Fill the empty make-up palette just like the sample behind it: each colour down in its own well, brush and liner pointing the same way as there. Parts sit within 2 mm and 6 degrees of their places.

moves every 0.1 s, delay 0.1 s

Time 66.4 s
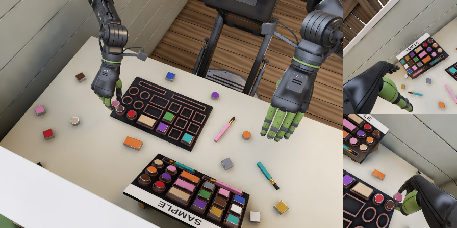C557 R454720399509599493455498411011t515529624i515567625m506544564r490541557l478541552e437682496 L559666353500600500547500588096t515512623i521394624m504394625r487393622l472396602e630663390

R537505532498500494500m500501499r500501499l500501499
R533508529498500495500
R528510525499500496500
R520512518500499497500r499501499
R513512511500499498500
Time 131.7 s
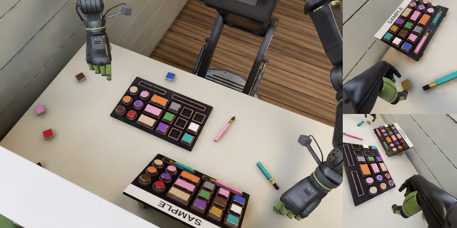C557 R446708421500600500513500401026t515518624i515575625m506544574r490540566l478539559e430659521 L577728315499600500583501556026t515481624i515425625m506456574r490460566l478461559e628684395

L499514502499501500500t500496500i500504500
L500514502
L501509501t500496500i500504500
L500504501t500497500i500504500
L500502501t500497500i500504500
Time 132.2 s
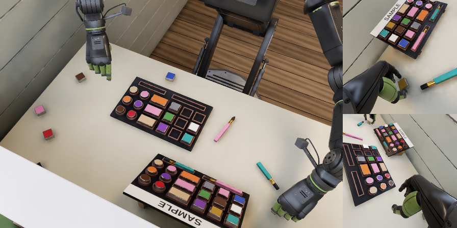C557 R446708421500600500513500401026t515518624i515575625m506544574r490540566l478539559e430659521 L576733315499600499583501556020t515478624i515428625m506456574r490460566l478461559e627686396

Lt500497500i500504500
Lt500497500i500504500
Lt500497500i500504500
L500497501t500499500i500501500
L500491501t500496499i500505499m500500499r500500499l501500499e502494498
L500484501t501491498i501509497m500500497r500500497l501500497
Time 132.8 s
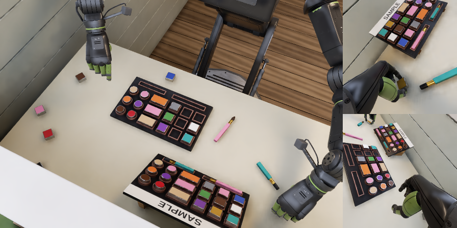C557 R446708421500600500513500401026t515518624i515575625m506544574r490540566l478539559e430659521 L576734315499600499583501556016t515475624i515432626m506456574r490460566l478461559e627687396

L497477504500499500500t501490498i501511497
L491474509501498501500t500489497i501511497m500500497r500500497
L481472517501496502500m500500497r500500497l501500498
L472473524500495502500m500500497l501499498
L465479529500494502500t501489498m500500497r500500497l500499498
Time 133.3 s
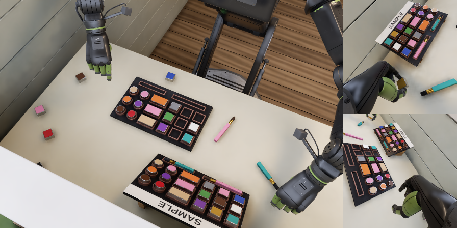C557 R446708421500600500513500401026t515518624i515575625m506544574r490540566l478539559e430659521 L572723319497600500581502558014t515474624i515434625m506456570r490460562l479461556e631683396

L463483530501493503500m500500497r500500497l500500498
L461488531501492503500
L461491532500492503500m500500497r500499498l500499498
L461493533500493503500
L461495532501493504500e486506498
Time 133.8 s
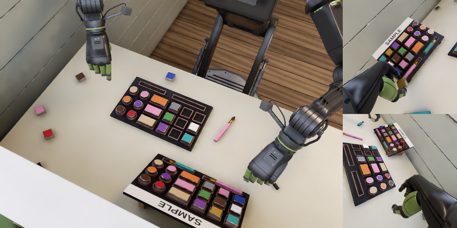C557 R446708421500600500513500401026t515518624i515575625m506544574r490540566l478539559e430659521 L552715335493600499573505568014t515474624i515434625m506456565r491460558l479460553e631686397

L461497532501493503500m500499498r499499499l500499499
L460498532500493503500
L460500532500492503500
L461501532500492503500r500499499
L461503532500493503500
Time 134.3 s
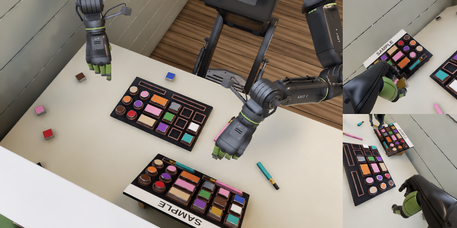C557 R446708421500600500513500401026t515518624i515575625m506544574r490540566l478539559e430659521 L530713352487599499562509578014t515474624i515434625m506455562r490459557l478458551e621691396

L461505532499493503500
L462508532499492503500
L463511530499493503500
L467514527499494503500e469512509
L473516523499495502500e474510509
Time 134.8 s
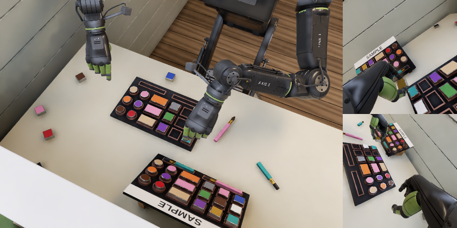C557 R446708422500600500513500401026t515518624i515575625m506544574r490540566l478539559e430659521 L509717369482598496551513585014t515474624i515434625m506455562r490458556l478458551e603699399

L482516516499496501500
L490515509500498501500
L497510504500499501500
L500505501
L501501501
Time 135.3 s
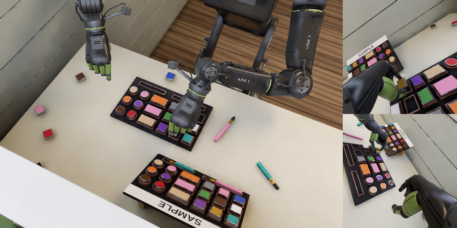C557 R446708421500600500513500401026t515518624i515575625m506544574r490540566l478539559e430659521 L499726377480598494545514588014t515474624i515434625m506455562r490458556l478458551e595703404

hold
hold
hold
L501502500
L501506500500501500500
L501508501
